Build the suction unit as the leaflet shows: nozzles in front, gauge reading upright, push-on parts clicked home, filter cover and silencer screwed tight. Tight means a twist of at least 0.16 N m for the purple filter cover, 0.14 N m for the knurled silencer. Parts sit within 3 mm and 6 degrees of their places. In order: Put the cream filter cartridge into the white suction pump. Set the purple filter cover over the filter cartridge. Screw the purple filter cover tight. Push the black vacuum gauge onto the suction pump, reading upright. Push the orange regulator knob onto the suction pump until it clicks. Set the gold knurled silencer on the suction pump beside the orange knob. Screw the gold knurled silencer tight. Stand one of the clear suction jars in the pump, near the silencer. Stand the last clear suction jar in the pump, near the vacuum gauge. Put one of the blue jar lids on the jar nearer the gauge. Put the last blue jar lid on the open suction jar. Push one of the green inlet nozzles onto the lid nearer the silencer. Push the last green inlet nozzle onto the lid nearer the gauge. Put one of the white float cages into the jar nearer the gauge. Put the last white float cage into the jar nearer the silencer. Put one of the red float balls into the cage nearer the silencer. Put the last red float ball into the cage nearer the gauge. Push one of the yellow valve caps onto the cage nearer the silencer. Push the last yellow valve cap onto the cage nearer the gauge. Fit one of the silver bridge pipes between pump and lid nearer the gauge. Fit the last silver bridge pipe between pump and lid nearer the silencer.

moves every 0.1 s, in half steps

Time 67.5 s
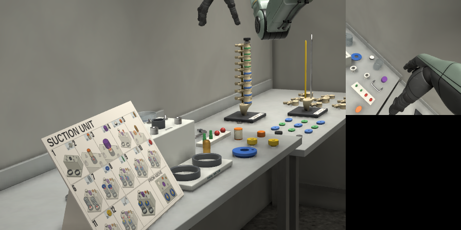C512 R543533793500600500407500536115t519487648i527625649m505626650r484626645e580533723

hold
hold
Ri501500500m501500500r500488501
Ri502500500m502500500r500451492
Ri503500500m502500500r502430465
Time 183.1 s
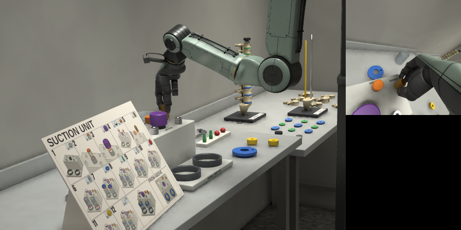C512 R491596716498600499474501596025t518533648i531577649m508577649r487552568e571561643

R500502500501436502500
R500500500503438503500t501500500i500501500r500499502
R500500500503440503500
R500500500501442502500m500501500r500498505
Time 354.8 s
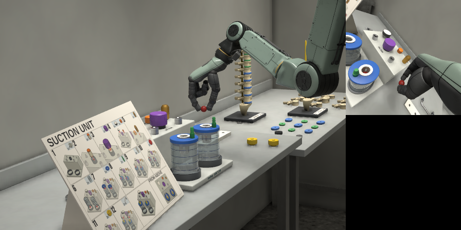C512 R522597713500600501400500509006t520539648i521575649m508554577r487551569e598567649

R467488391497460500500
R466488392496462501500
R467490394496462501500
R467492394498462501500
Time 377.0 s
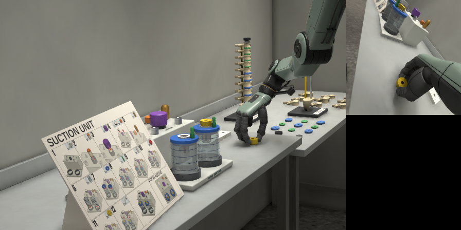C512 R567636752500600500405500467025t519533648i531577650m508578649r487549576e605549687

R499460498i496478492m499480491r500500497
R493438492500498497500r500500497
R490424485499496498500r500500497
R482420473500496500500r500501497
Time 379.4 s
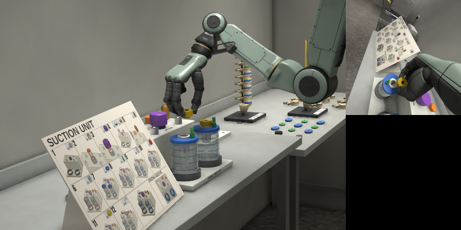C512 R506589660501600501413501451025t519533648i530578650m507578649r486552567e595568638

R478558469
R491546489500498503500
R497524500500498503500
R501508502
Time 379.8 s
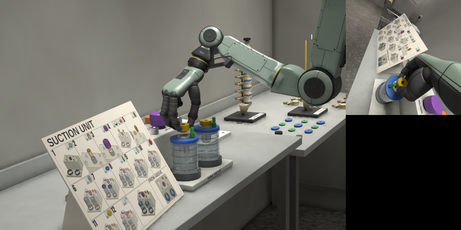C512 R504597657500600500413500450025t519533648i530578650m507578649r486552567e597569635

hold
hold
R500506500497500500500
R503510500494500500500
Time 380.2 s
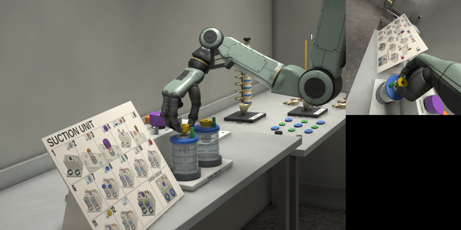C512 R504598657500600499413500450025t519533648i530578650m507578649r486552567e597569635

R501510502
R500510500
R500508500
R502508499
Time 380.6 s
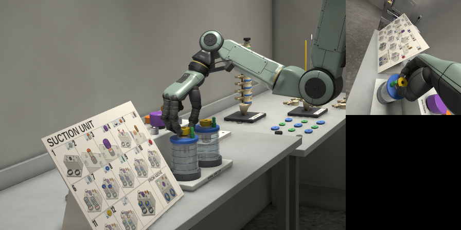C512 R504600657500600498413499450025t519533648i530578650m507578649r486552567e598569635

R500506500
R500506500
R500508500
R500512500t504541483i497477491
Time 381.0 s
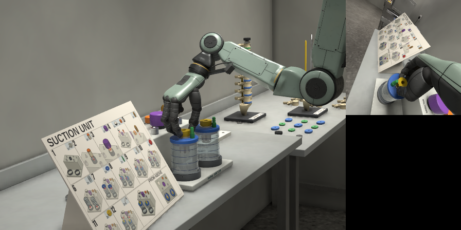C512 R505601657500600498413499450025t519533648i530578650m507577649r486552567e598569635

R500516500
R500524500
R500530500499500498500
R500536500t506542483i498478493
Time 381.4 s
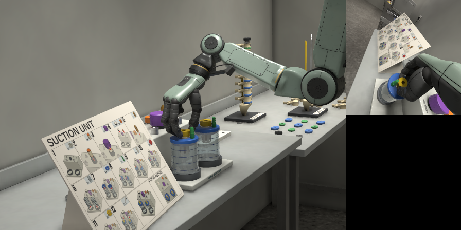C512 R504602657499600498413498450025t519533648i530577649m507577648r486552567e599569634

R500538500
R501540502
R500530500
R500518500
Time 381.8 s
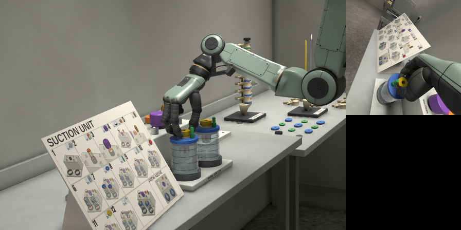C512 R504602657498600498413498450025t519533648i531576650m507577648r486552567e599569634

R497510500
R497504500
hold
R500504500
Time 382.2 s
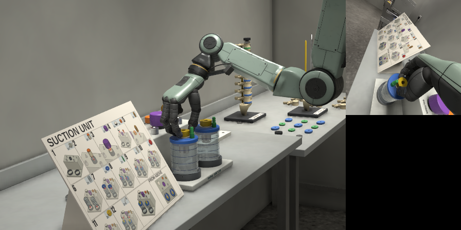C512 R504602657500600497413498450025t519533648i532576650m507577648r486552567e598569635

hold
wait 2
Rt504535487i497483494m500484494
R500502500t501514497i499493498m500494498
Rt500499500i500501500m500500501
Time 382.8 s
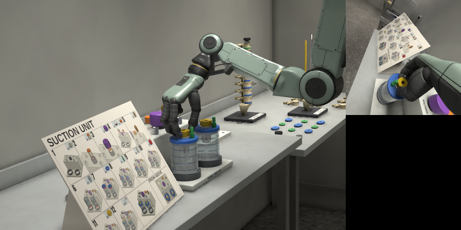C512 R504602657500600497413498450026t519532648i532577650m507577649r486552567e598569635

R500500500m500501500
Ri500501500
R500498500t500501500i500501500m500501500
Rt500499500i500502500m500502500
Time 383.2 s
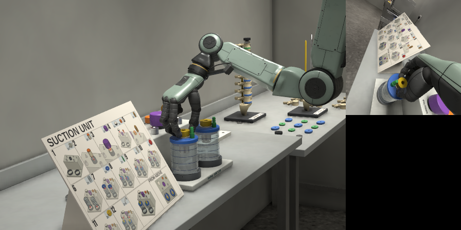C512 R504602657500600497413499450030t519530649i532579650m507579649r486552567e598569635

R500494500t500495500i499508500m500507500r500499503
R500480500499496498500t500491500i499511500m501512500r500499506
R498460501496492498500t500491500i499511500m501513501r500499506
R493436504493490495500t500491500i500510500m501512501r501499506
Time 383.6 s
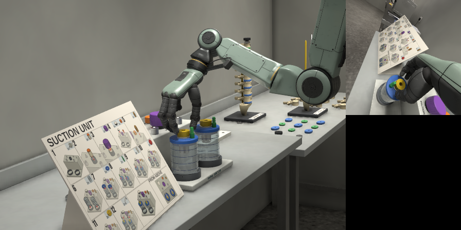C512 R504597657501600496415499448049t519522649i531589650m508591649r486551573e595569636

R484416503492488494500t500491500i500510500m500511500r501498505
R469410503491486492500t500490500i500510500m500511500r500498505
R453412503491486492500t500489500i500510500m500511500
R433422502491486492500t500489500i500510500m500510500r500499502
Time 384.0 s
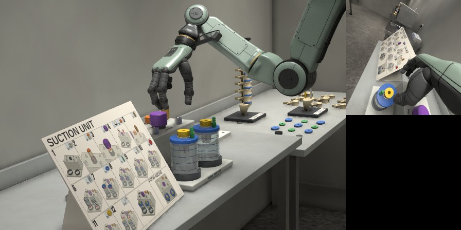C512 R499580657506599491420499440071t519512649i531601650m508603650r486549578e580563646

R421436500491486492500t501489500i500511500m500510500
R410452493492486494500t501489500i500511500m500511500
R406466483492486494500t500489500i500511500m500511500
R406478470492486494500t500489499i500510499m500511499
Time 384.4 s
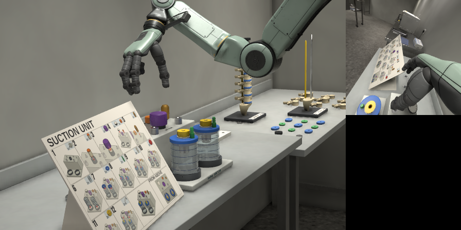C512 R481568656513598486427500432099t520498649i531615650m508617650r487548580e558549654

R407488459492486494500t500491499i500508499m500507500
R413494445495488494500
R421496436495488494500
R431502432493488495500
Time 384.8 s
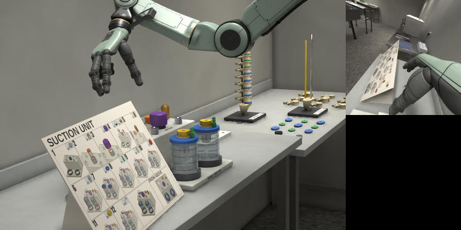C512 R460564644523596482436501423115t519487647i531625649m508626650r487548580e540535652

R441506434495488497500
R454512447496490495500
R469518464497492497500
R484516482
